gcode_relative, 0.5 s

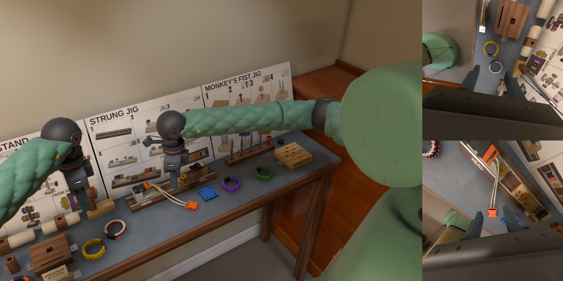R 745 -76 114, 1 1 -100, 72 -70 0, 43. L 761 212 203, 0 0 -100, 98 -18 0, 54. Camera 25 376 871, 62 -52 -58, -65 -76 -2

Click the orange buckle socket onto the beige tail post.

T1 G91 G1 X-26.2 Y-16.9 Z-28.5 A0.4 B0.4 C-10.2 S43.4
T2 G91 G1 X0.7 Y-0.4 Z-0.5
